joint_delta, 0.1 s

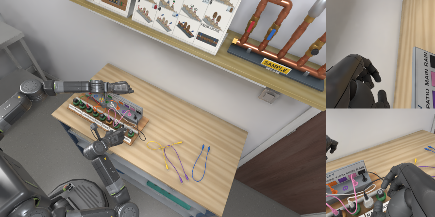R joints 61 40 -55 127 31 -87 114, 493 -86 1083, 37 58 -73, 85 -53 1, 14, tips 17 27 106, 18 67 108, 6 44 74, -10 40 66, -21 39 60. L joints 94 18 -95 61 61 -35 6, 726 63 1072, 52 15 -84, -64 72 -27, 7, tips 17 -31 106, 18 -63 108, 6 -43 74, -10 -41 66, -22 -39 59. Torso joints 331. Base. Camera 227 -516 2035, 48 29 -83, 63 -77 10

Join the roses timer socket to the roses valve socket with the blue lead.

R498504502500502504499500t500500500i500500500m499500500r500500500l500500499 L500495500496501499499501t501501501i500500500m500500500r500500499l500500500 B512471493
